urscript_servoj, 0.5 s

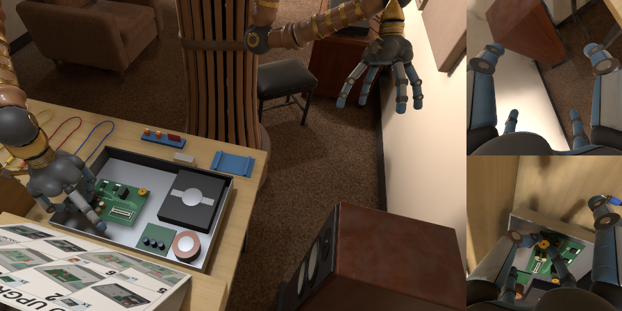R joints 50 68 -106 73 75 -63 -111, 749 -356 64, 7 8 -99, -76 65 0, 18, tips 0 -19 178, 117 0 177, 0 19 179, -116 0 177. L joints -52 19 107 133 12 -108 36, 503 487 229, 58 0 -82, 0 -100 0, 195, tips 0 110 179, 110 0 179, 0 -110 179, -110 0 179. Torso joints 505. Base. Camera 1125 76 753, -63 -1 -78, -2 100 0
servoj([0.8747, 1.1940, -1.8567, 1.2794, 1.3102, -1.1056, -1.9403]) # right
rq_move(232) # right
set_thumb([0.000, -0.019, 0.178]) # right
set_index([0.117, 0.000, 0.177]) # right
set_middle([0.000, 0.019, 0.179]) # right
set_ring([-0.116, 0.000, 0.177]) # right
servoj([-0.9074, 0.3401, 1.8721, 2.3222, 0.2103, -1.8812, 0.6287]) # left
rq_move(0) # left
set_thumb([0.000, 0.110, 0.179]) # left
set_index([0.110, 0.000, 0.179]) # left
set_middle([0.000, -0.110, 0.179]) # left
set_ring([-0.110, 0.000, 0.179]) # left
set_torso([0.505])
set_base([0.000, 0.000, 0.0000])

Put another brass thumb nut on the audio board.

servoj([0.8709, 1.1842, -1.8585, 1.2674, 1.3038, -1.0978, -1.9444]) # right
rq_move(251) # right
set_thumb([0.000, -0.014, 0.175]) # right
set_index([0.116, 0.000, 0.177]) # right
set_middle([0.000, 0.011, 0.175]) # right
set_ring([-0.115, 0.000, 0.178]) # right
set_base([0.000, 0.000, -0.0001])
